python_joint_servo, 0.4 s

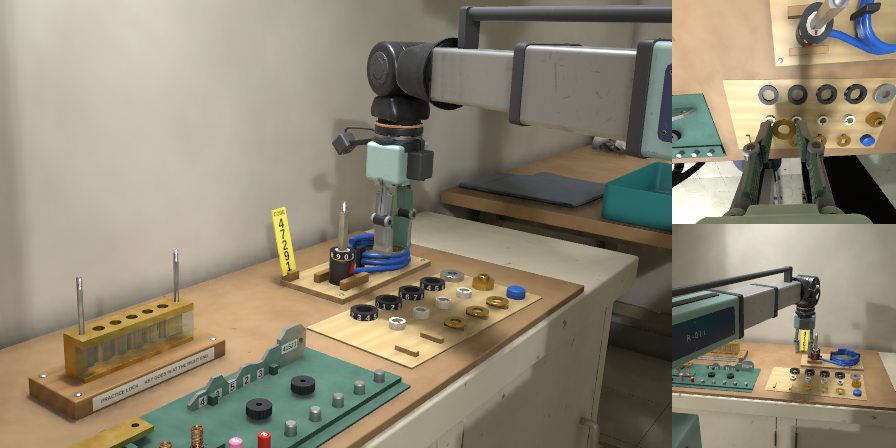R joints 23 88 134 129 0 -89 -22, 713 -284 110, -1 0 -100, -2 -100 0, 31. Torso joints 600. Base. Camera 159 579 412, 58 -77 -27, -79 -61 4
arm.servo_j([0.404, 1.544, 0.134, 0.129, 0.000, -1.550, -0.382])
arm.gripper.move(0.031)
torso.move(0.600)
base.move(0.000, 0.000, 0.000)

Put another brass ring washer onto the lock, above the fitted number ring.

arm.servo_j([0.399, 1.610, 0.184, 0.180, -0.001, -1.617, -0.403])
arm.gripper.move(0.023)
